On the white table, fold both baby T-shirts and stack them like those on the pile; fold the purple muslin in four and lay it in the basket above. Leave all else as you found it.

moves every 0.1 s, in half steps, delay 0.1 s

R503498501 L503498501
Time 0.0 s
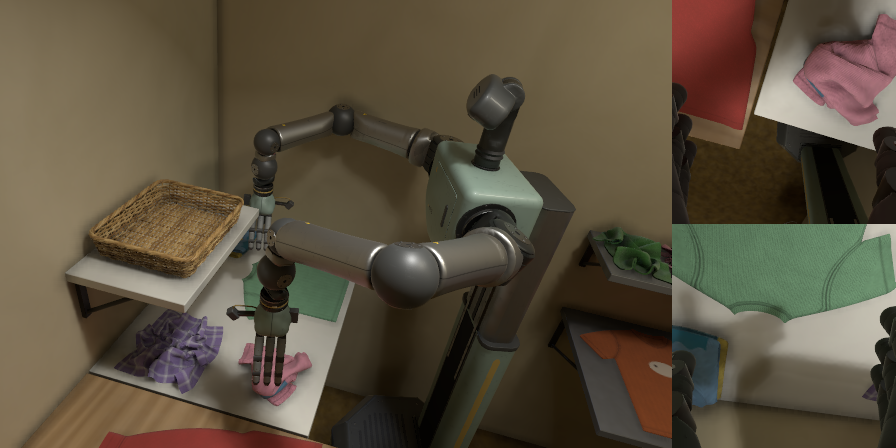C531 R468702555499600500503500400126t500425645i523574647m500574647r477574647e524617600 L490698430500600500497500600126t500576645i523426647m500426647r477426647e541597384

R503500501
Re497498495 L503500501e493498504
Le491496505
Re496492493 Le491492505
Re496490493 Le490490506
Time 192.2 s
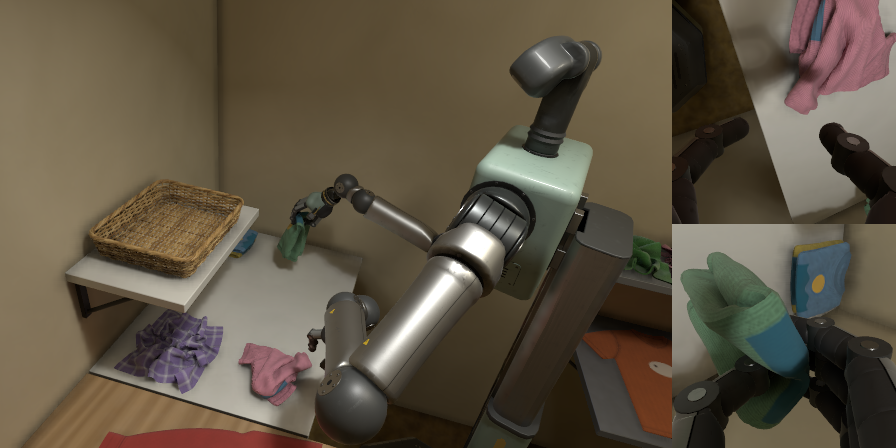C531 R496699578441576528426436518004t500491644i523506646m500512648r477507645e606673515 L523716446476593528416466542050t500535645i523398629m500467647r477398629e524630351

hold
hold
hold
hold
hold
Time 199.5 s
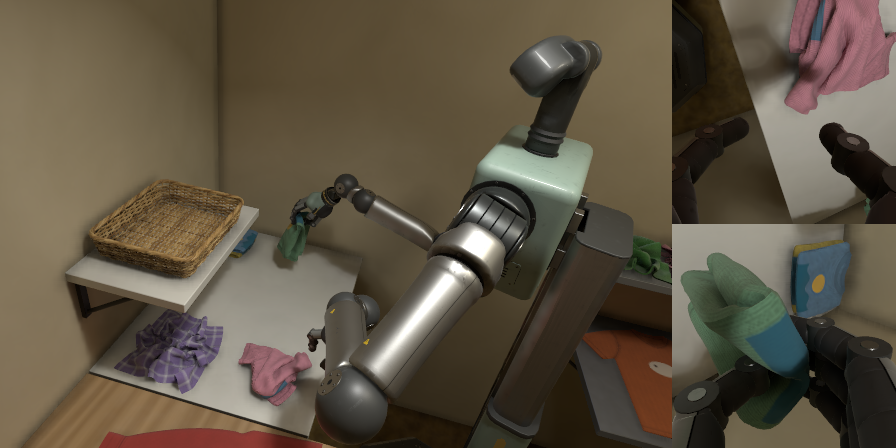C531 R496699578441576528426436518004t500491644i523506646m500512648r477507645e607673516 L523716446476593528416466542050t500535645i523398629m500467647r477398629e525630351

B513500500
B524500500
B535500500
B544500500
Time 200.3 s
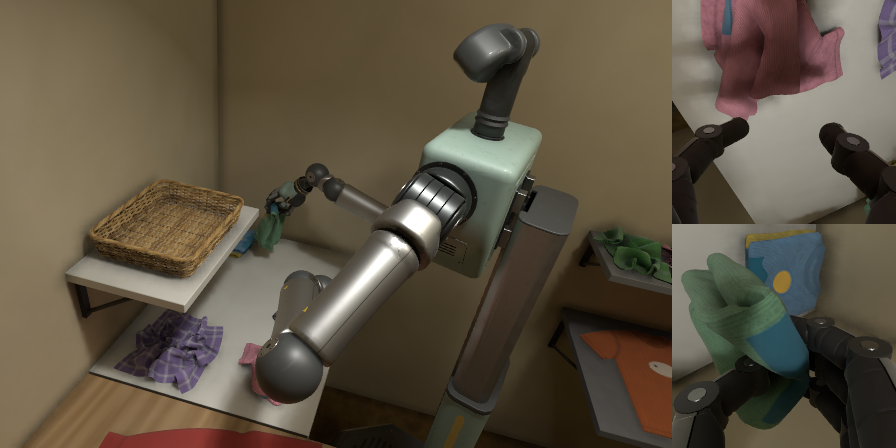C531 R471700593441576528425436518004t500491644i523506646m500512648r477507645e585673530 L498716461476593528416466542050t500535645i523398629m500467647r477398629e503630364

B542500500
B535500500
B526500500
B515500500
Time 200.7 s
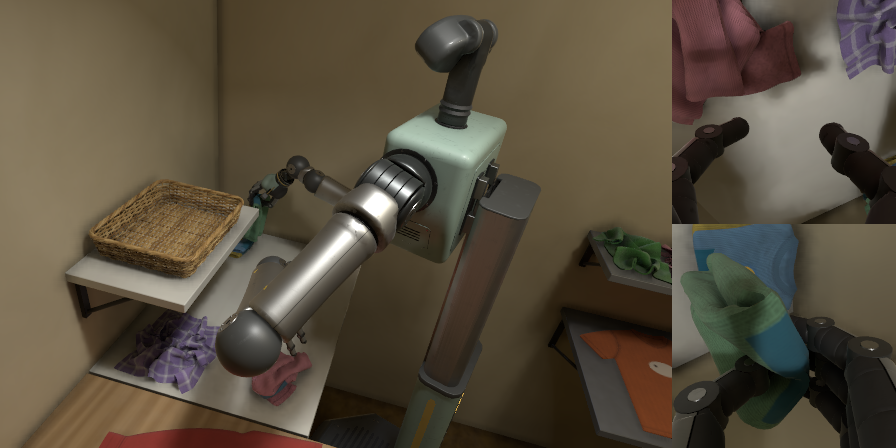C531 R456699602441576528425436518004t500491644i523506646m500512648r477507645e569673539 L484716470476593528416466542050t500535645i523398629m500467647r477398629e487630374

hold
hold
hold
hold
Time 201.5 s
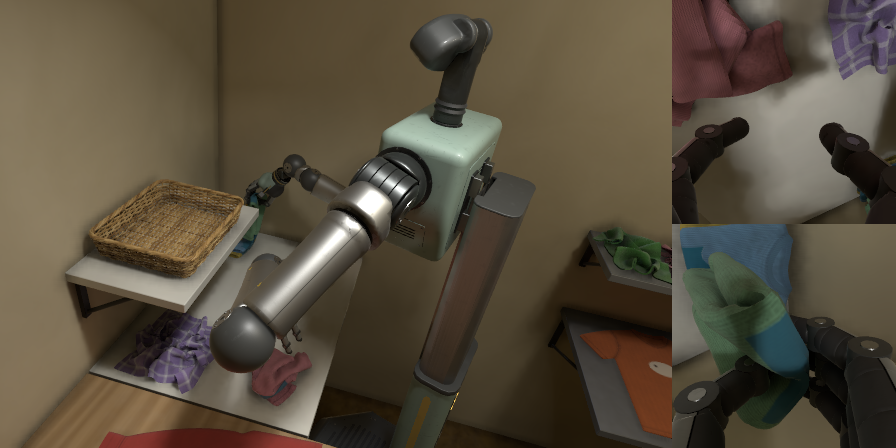C531 R454699603441576528425436518004t500491644i523506646m500512648r477507645e565673542 L482716471476593528416466542050t500535645i523398629m500467647r477398629e483630376

hold
hold
hold
hold
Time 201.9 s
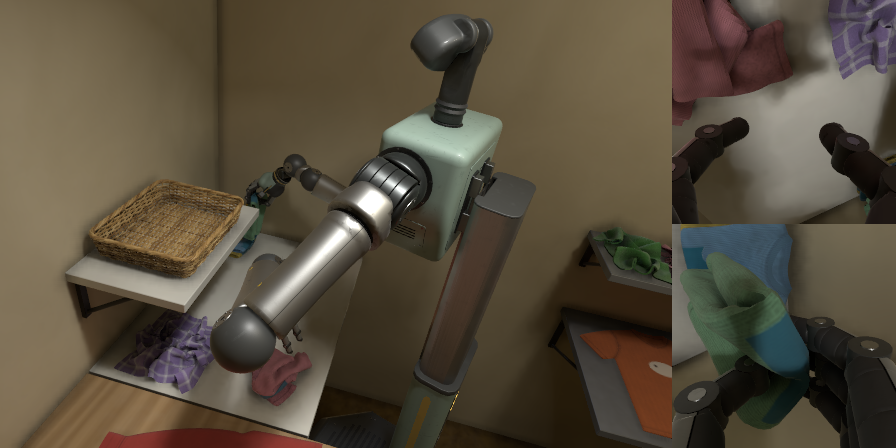C531 R455699603441576528426436518004t500491644i523506646m500512648r477507645e566673541 L482716471476593528416465542050t500535645i523398629m500467647r477398629e483630376

hold
hold
L503498501
hold
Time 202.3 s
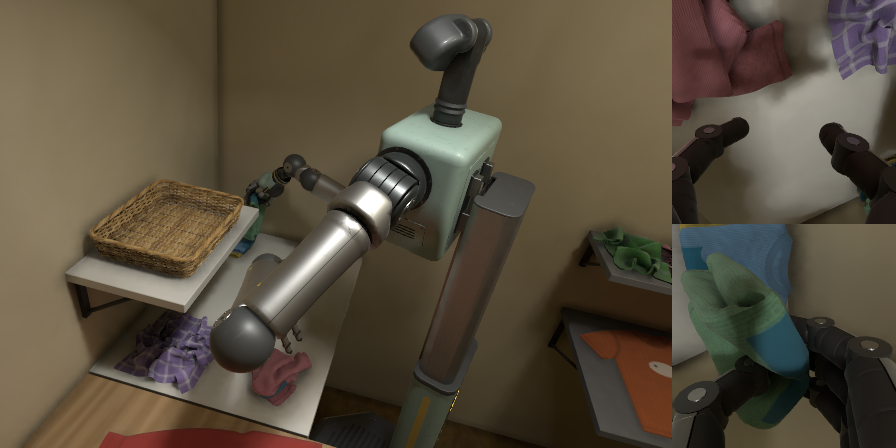C531 R455699603441576528426436518004t500491644i523506646m500512648r477507645e566673541 L482716471476593528416466542050t500535645i523398629m500467647r477398629e483630376

R503498501
hold
hold
hold
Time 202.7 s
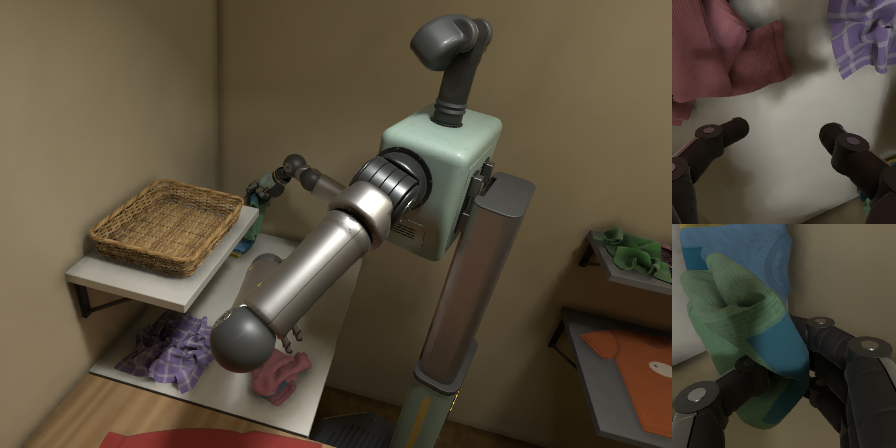C531 R455699603441576528426436518004t500491644i523506646m500512648r477507645e566673541 L482716471476593528416466542050t500535645i523398629m500467647r477398629e483630376

hold
hold
hold
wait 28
R486500504501502506500
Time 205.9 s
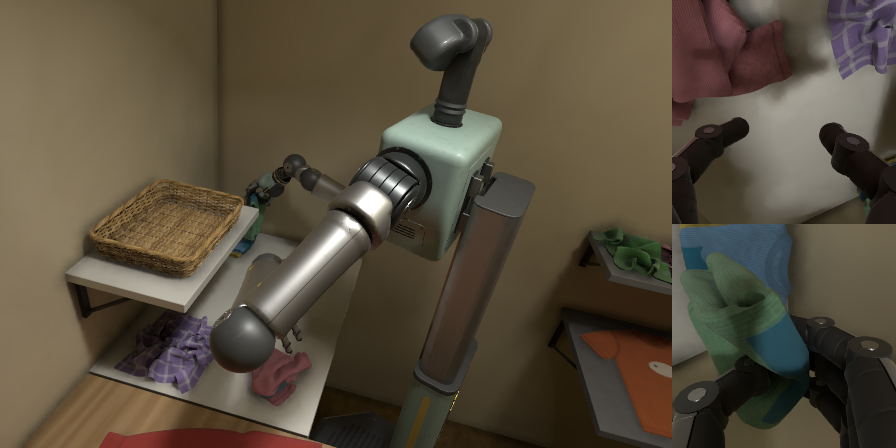C531 R455699603441576528426436518004t500491644i523506646m500512648r477507645e566673541 L482716471476593528416466542050t500535645i523398629m500467647r477398629e483630376

R468500509502502511500
R460500511503502512500
R460500511505504513500
R463500512505504513500
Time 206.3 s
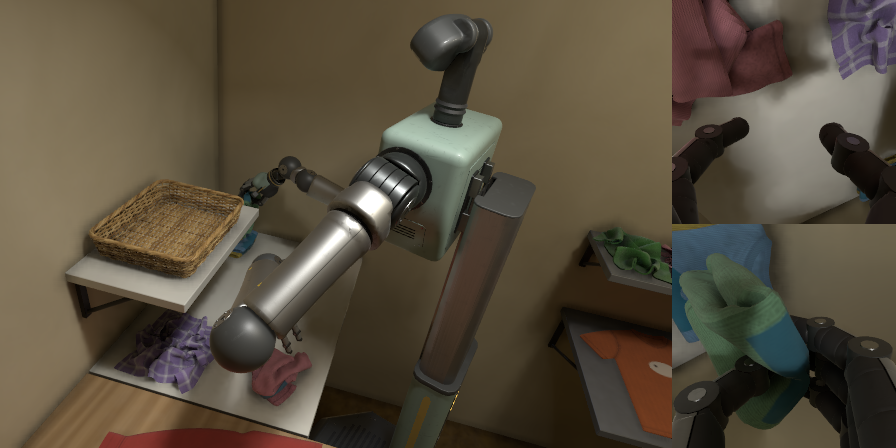C531 R447699605436571530431430518004t500491644i523506645m500512648r477507645e562672541 L482716471476593528416466542050t500535645i523398629m500467647r477398629e483630376

R465500511504504514500
R465500511504504514500
R462500510504502514500
R462500510504502514500
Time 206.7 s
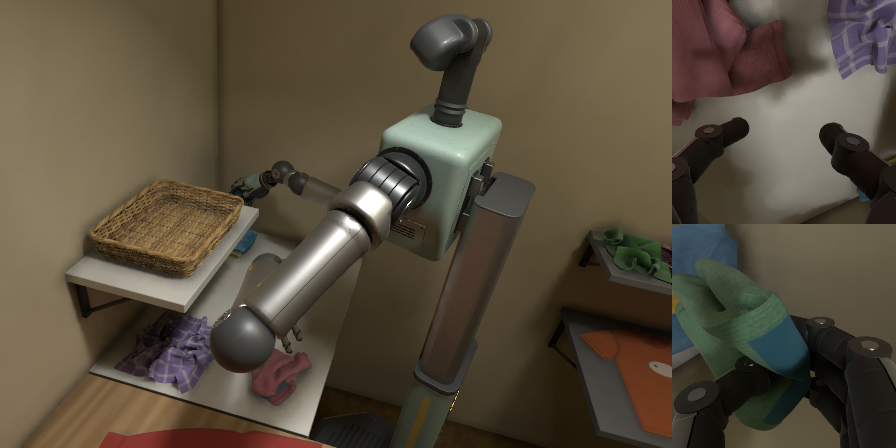C531 R438700608431564534438423518004t500491644i523506645m500512648r477507645e558670542 L482716471476593528416465542050t500535645i523398629m500467647r477398629e483630376

R462500510504502514500
R462500510504504514500
R462500510504504514500
R463500512503504512500
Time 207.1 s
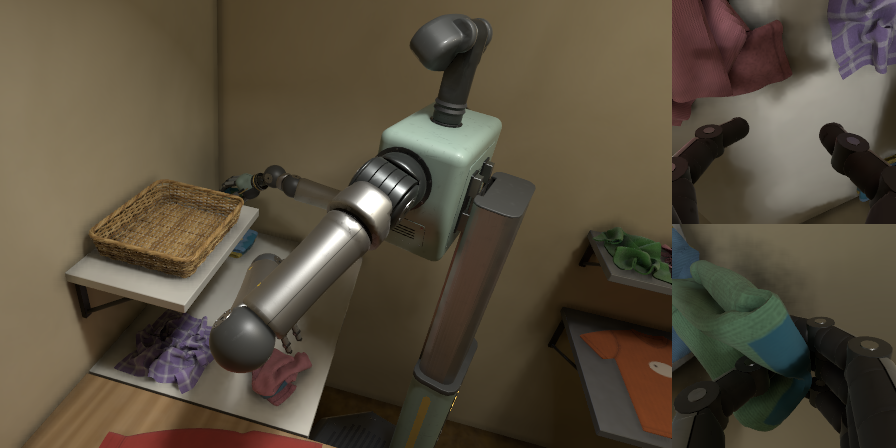C531 R429700610425555537447417517004t500491644i523506645m500513648r477507645e553667544 L482716471476593528416466542050t500535645i523398629m500467647r477398629e483630376

R465500511504502511500
R481498507502502508500
R497498502
hold
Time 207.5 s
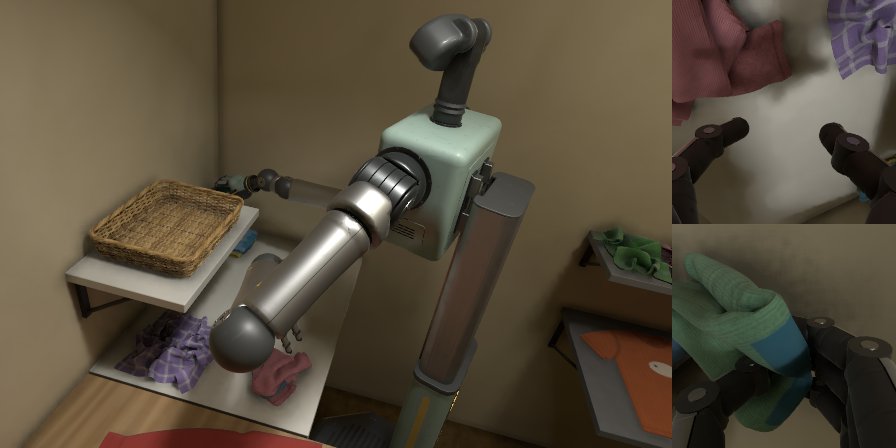C531 R423700612423550539453413517004t500491644i523506645m500513648r477507645e548663546 L482716471476593528416466542050t500535645i523398629m500467647r477398629e483630376

hold
hold
hold
hold
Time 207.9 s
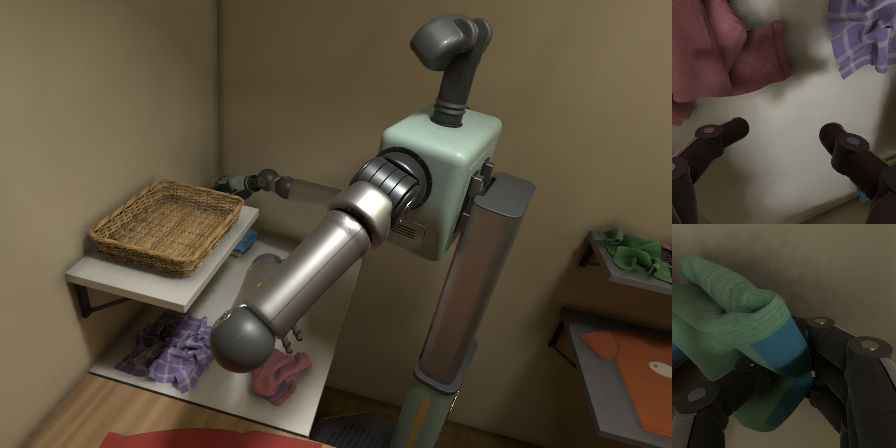C531 R423700612423550539453413517004t500491644i523506645m500513648r477507645e548663546 L482716471476593528416466542050t500535645i523398629m500467647r477398629e483630376

hold
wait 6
R504498500496500489500
R507496500492500474500
R509492499490498471500t500506498i500498500m500492497r500499500
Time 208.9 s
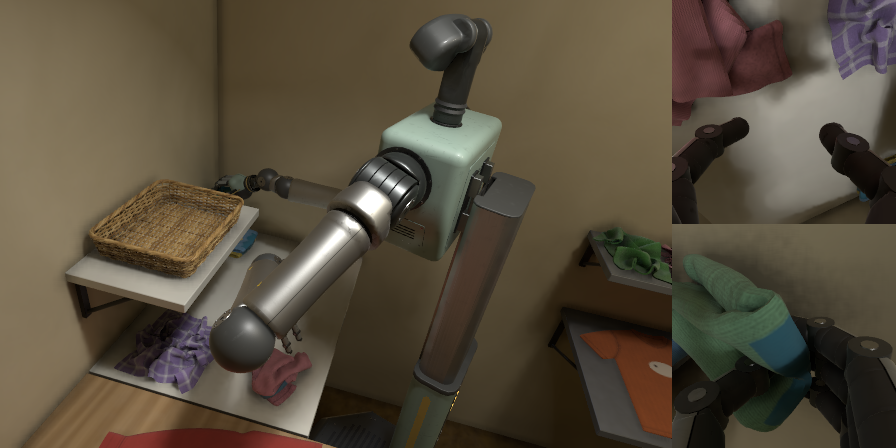C531 R423700611424553539450415518004t500491644i523506645m500513648r477507645e548663547 L482716471476593528416466542050t500535645i523398629m500467647r477398629e483630376

R511494498489500469500
R511496498489500469500t500505498i500499500
R509494499489500469500t500507497i500498499m500491497r500498499
R509494499489500469500t500506497m500492497
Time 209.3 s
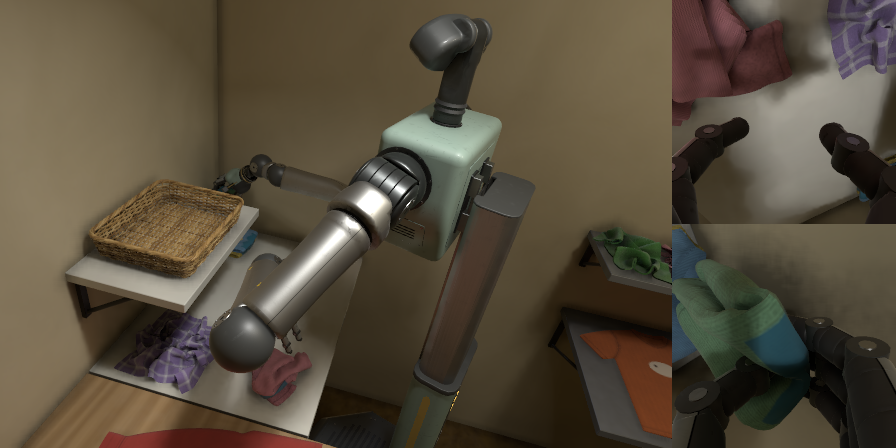C531 R424700611438571534432430523003t500491644i523506646m500512648r477507646e542658550 L482716471476593528416466542050t500535645i523398629m500467647r477398629e483630376

R509494499490500471500
R511496498490500471500t500508497i500498499m500491497
R509494499490500471500t500506498i500499500m500492497r500499500
R507494500494500482500t500507497
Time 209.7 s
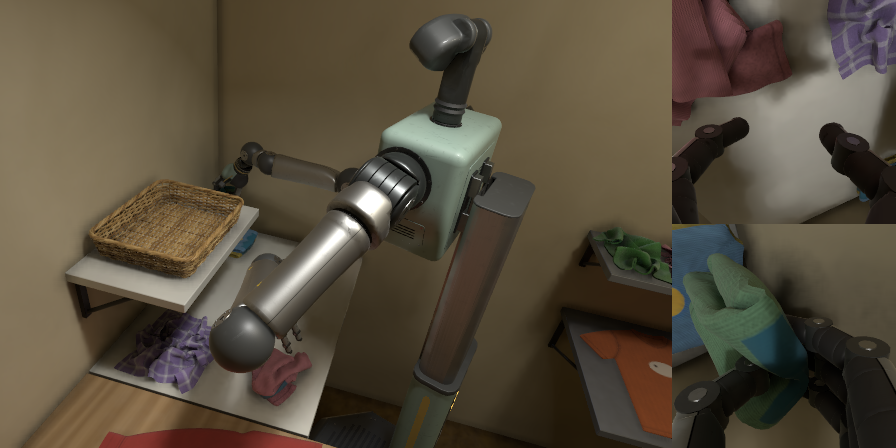C531 R426700610455585528419448527003t500491644i523505645m500512648r477506645e534649556 L482716471476593528416466542050t500535645i523398629m500467647r477398629e483630376

Rt500509496i500498499m500491497r500498499
R506500499499500498500t500506497i500499499m500492497r500499499
Rr500499500
hold
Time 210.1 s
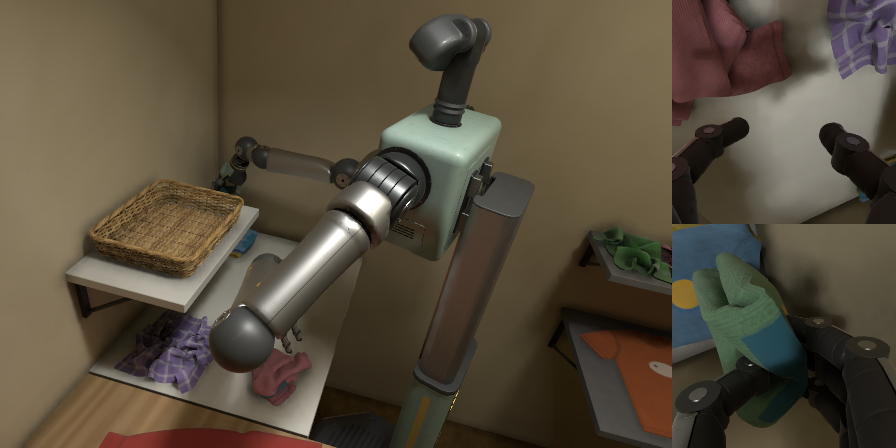C531 R427700610463589526415456529003t500491645i523505646m500512648r477505645e531644558 L482716471476593528416466542050t500535645i523398629m500467647r477398629e483630376

hold
hold
R504496500
hold
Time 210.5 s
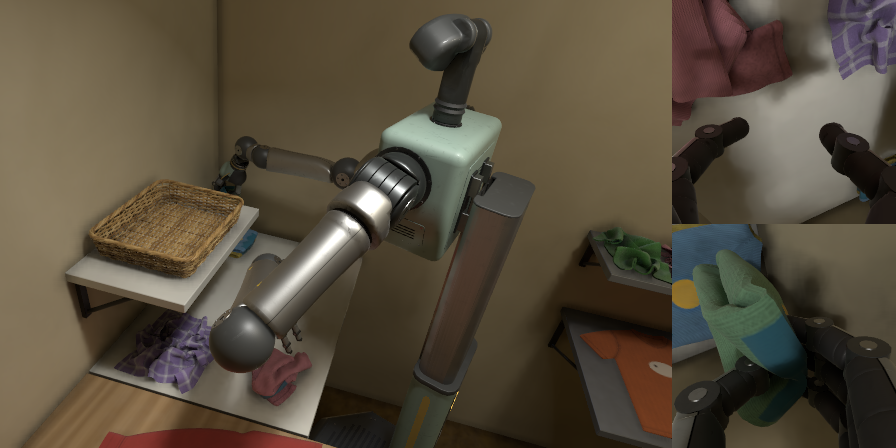C531 R427700610463589526415456529003t500491645i523505645m500512648r477506646e531644558 L482716471476593528416466542050t500535645i523398629m500467647r477398629e483630376

R504496500
hold
hold
hold
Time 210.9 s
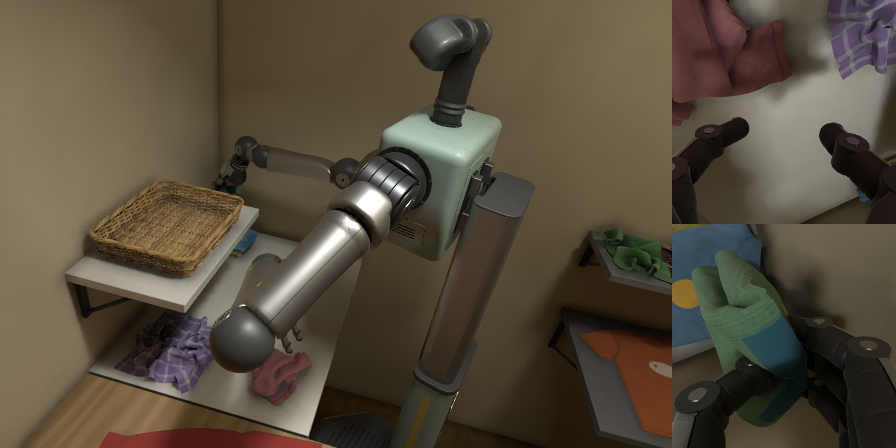C531 R427699610463589526415456529003t500491645i523505645m500512648r477506646e531644558 L482716471476593528416466542050t500535645i523398629m500467647r477398629e483630376

hold
hold
Rt500503499i500504500r500504500
hold
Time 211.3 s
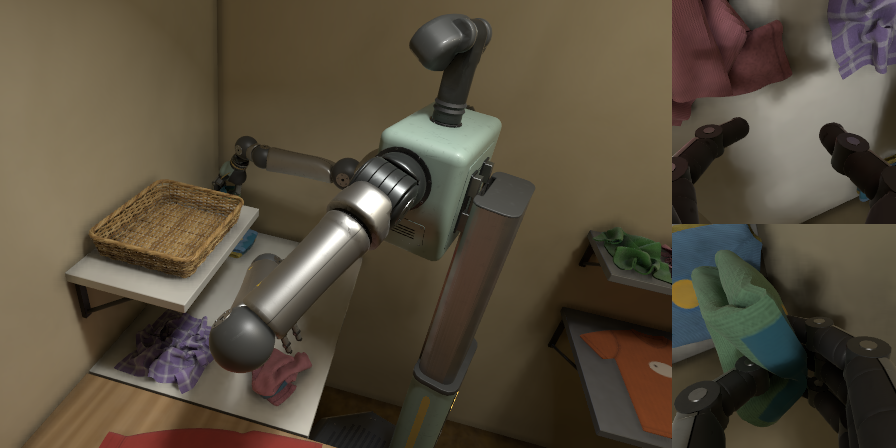C531 R427699610463589526415456529003t500491645i523505645m500512648r477506646e531644558 L482716471476593528416466542050t500535645i523398629m500467647r477398629e483630376

hold
Ri500504500r500504500
Ri500504500r500504500
Ri500505500r500504500
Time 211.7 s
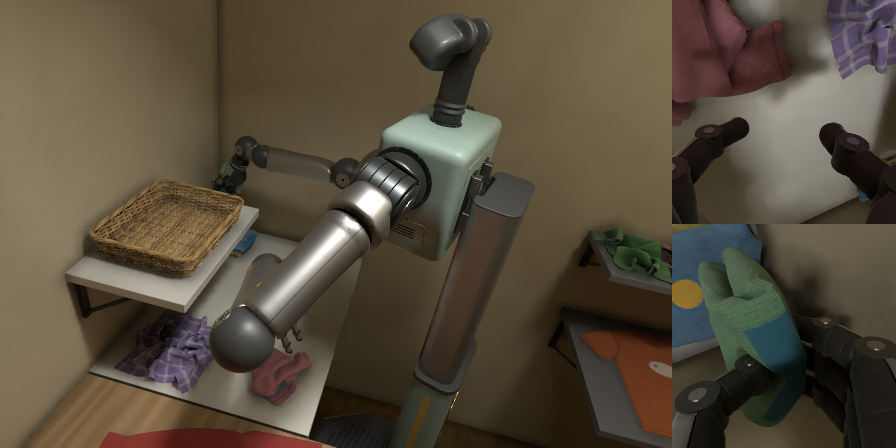C531 R427699610463589526415456529004t500490645i523510645m500512648r477510646e531644558 L482716471476593528416466542050t500535645i523398629m500467647r477398629e483630376

Ri500505500r500505500
Ri500506500r500505500
Ri500506501r500506500
Ri500507501r500506501
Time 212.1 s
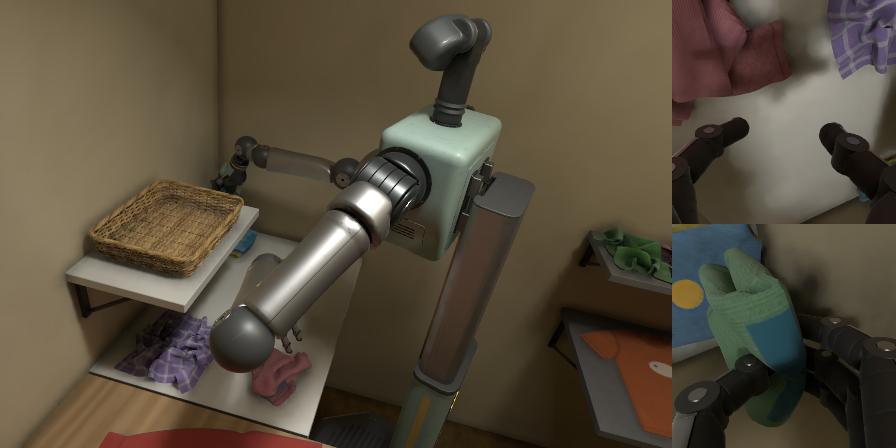C531 R427699610463589526415456529004t500490645i523515645m500512648r477515646e531644558 L482716471476593528416466542050t500535645i523398629m500467647r477398629e483630376

Ri500507501r500507501
Rr500506501
hold
hold
